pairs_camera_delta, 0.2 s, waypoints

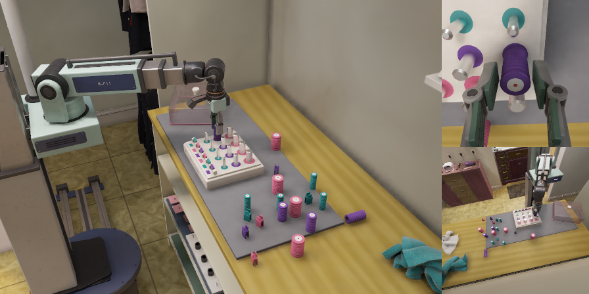R -14 -71 1663, 3 82 57, -37 -52 77, 36. Base. Camera 1854, -3 -82 -57

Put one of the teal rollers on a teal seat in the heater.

position x=+0 y=-12 z=-9 | base forward=+0 left=+0 turn_left=+0.0
